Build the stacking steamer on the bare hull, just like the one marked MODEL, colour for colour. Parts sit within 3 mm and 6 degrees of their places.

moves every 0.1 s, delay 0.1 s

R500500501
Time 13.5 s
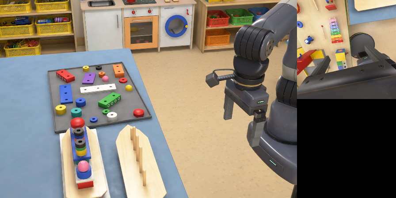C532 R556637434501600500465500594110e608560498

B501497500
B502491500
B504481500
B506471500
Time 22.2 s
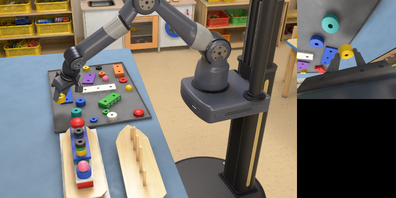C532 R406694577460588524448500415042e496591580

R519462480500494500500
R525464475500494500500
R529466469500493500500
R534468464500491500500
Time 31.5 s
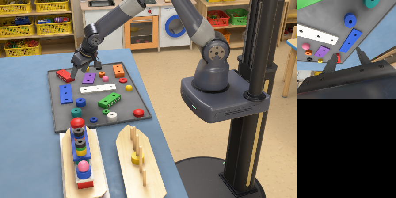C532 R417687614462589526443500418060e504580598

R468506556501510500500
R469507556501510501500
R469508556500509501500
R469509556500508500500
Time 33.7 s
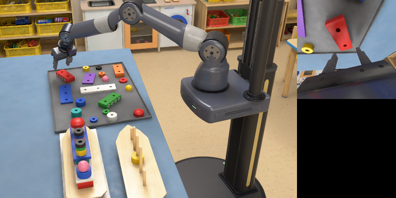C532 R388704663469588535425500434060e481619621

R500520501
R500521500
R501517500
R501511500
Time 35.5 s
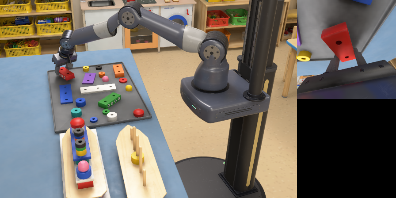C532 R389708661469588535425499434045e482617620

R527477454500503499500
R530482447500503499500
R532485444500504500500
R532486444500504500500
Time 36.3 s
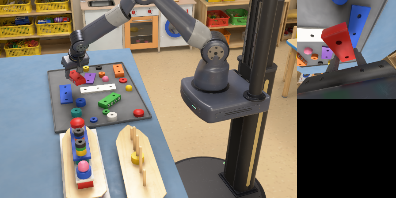C532 R414694616473588538418500443045e497587594

R532487444500505500500
R532487444500506499500
R531487445499506499500
R531487444499506500500
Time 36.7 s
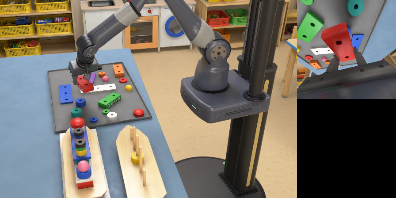C532 R430688589477588541413500450045e506581582

R531487444499505500500
R531487444500505499500
R531487444500506499500
R531487444499506500500
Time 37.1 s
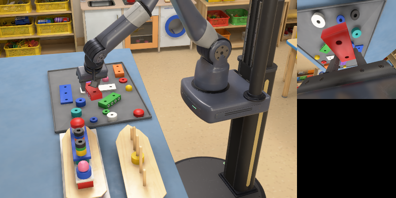C532 R442683568479588543410500456045e514578571

R531487444499506500500
R531487444499505499500
R531488444500505499500
R532487444500505500500
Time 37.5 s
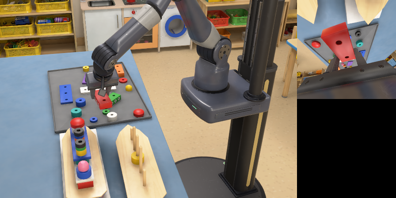C532 R455677544483588544407500464045e521578561

R532487445499505500500
R531487446499505499500
R530487445500505499500
R530488445500504500500
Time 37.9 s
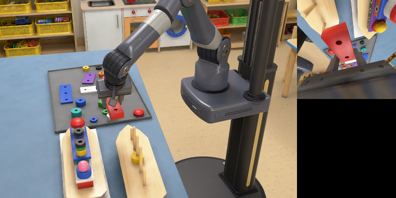C532 R469672519486588545404500471045e526582549

R531489446499504500500
R532490446499504500500
R530493447500503500500
R527500453500503499500
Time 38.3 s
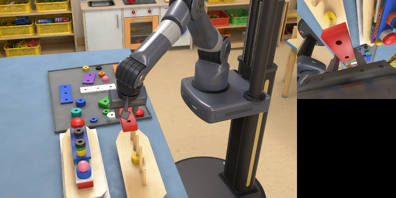C532 R485667492489588546403500477045e530591536

R522507462
R515511475499501500500
R508513486
R503510496
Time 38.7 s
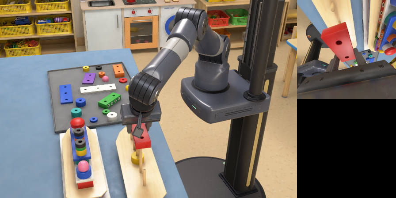C532 R491671480490588546402500479045e532601527

hold
hold
R500499501
hold
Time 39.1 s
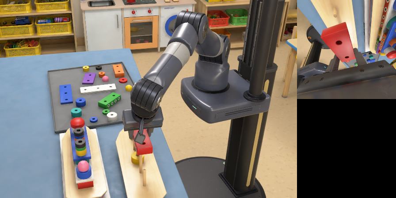C532 R492673479490588546402500479045e532602527

R501500499
R502501493
R502503490
R502505491
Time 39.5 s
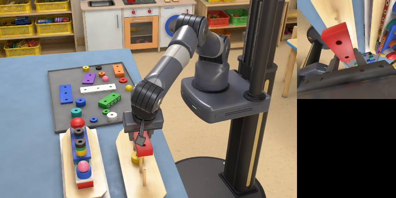C532 R492674476490588546402500479045e532605525

R501505494
R501506498
R501506501
R501506501
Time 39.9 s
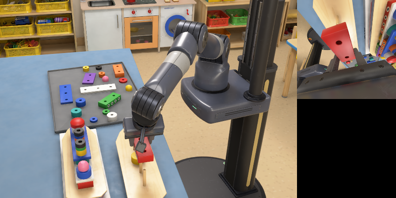C532 R493677474490588546402500479045e532608523

R500508501
R500511502
R500515501
R500519501
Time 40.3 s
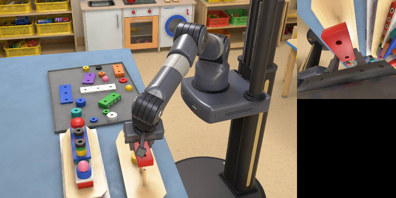C532 R492682474490588546402500479045e531610523

R501518501
R501513501
R501509501
R500509501
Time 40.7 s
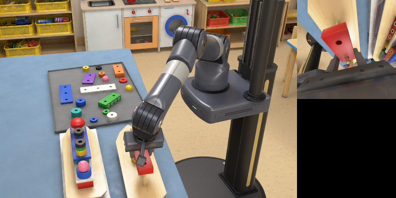C532 R493689474490588546402500479045e531612522

R500514501
R500520501
R501524501
R501525501
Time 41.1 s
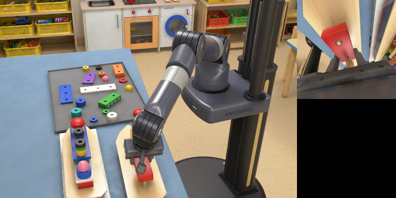C532 R493697474490588546402500479045e530616520

R501520501
R500513501
R500506501
hold
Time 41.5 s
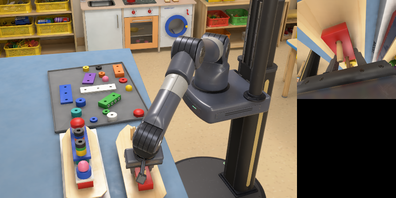C532 R492704474490588546402500479045e530620519

hold
R501500501500500501510
R501500501500500501508
hold
hold
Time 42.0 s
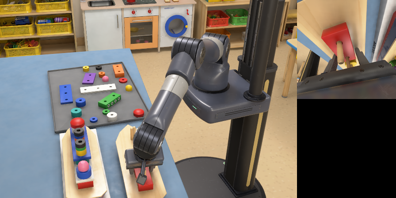C532 R493704474490588546402499479053e530620519

R500493502
R500484502
R500471501
R501458501
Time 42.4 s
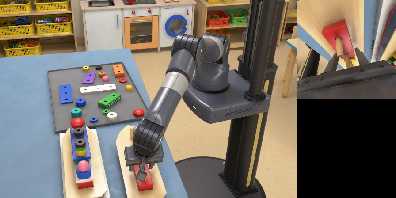C532 R492698474489588546402499479053e530616520

R501454503499501500500
R499457506499502499500
R496464512499504499500
R494470518499506500500
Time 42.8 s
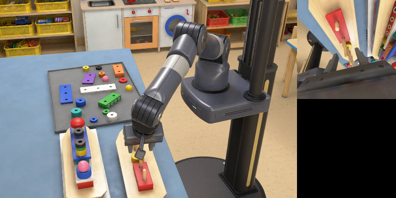C532 R492680476492589545402500482053e531606525

R491475526498507500500
R487480534498508500500
R484485542497509500500
R482490548496511500500
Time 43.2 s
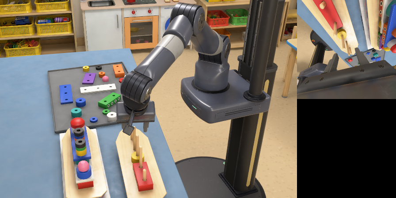C532 R485671493498591542400499496053e528593536

R480495555495514500515
R477499560495516500500
R476502562495517500500
R476505562494518501500
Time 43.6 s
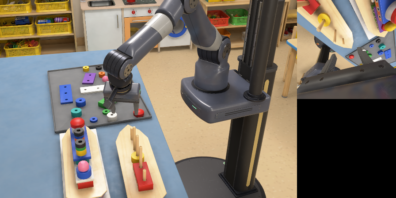C532 R475671518507594534402500521068e524581552

R476508563494520502500
R476510562494520503500
R476512563494521503500
R477512561494521503500
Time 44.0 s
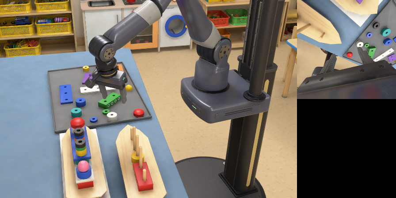C532 R465675542512597523412500547068e519575568

R476512560495520504500
R475513562495520504500
R476514561495520504500
R477514561496520505500
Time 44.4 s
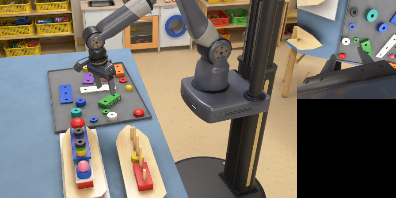C532 R455681568512599511430501571068e513575582

R477514562497519506500
R477513561497518505500
R477513560497517505500
R476515560498516505500
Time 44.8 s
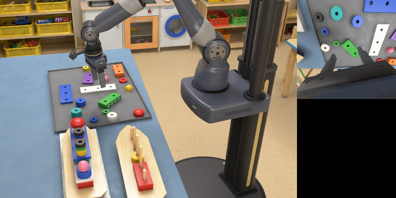C532 R444688595507600503453501588068e507578596

R477517560499515505500
R478520558499513504500
R480522551499511504500
R485524538500508503500
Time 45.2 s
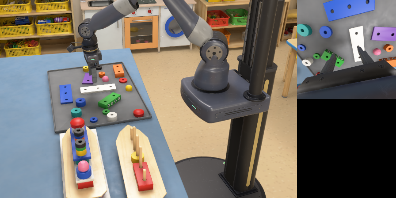C532 R433698621501600499473501596068e499586609

R490523526500505502500
R495519513
R498512505
R500505500
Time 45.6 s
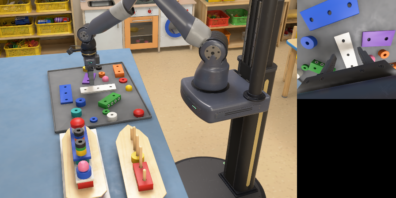C532 R431705627500600499476501597068e495592613

hold
hold
hold
R501506499
R501513498501500500500
